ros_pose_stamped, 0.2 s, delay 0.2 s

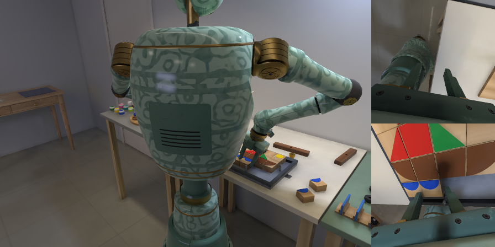R 201 -187 51, 2 30 -95, -50 -82 -27, 49. L 273 125 86, 1 1 -100, 81 -58 1, 49. Base. Camera -774 -186 628, 89 25 -38, 25 -97 -4
right_pose: {position: {x: 0.2008, y: -0.1872, z: 0.0509}, orientation: {x: -0.955, y: 0.257, z: 0.030, w: 0.149}}
right_gripper: {position: 0.0489}
left_pose: {position: {x: 0.2730, y: 0.1254, z: 0.0858}, orientation: {x: 0.890, y: 0.457, z: 0.006, w: 0.000}}
left_gripper: {position: 0.0489}
base: {forward: 0.0000, left: 0.0000, turn_left: 0.000}

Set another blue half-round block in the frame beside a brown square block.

right_pose: {position: {x: 0.1856, y: -0.2075, z: 0.0730}, orientation: {x: -0.971, y: 0.223, z: 0.045, w: 0.075}}
right_gripper: {position: 0.0579}
left_pose: {position: {x: 0.2729, y: 0.1253, z: 0.0858}, orientation: {x: 0.890, y: 0.457, z: 0.006, w: 0.000}}
left_gripper: {position: 0.0495}
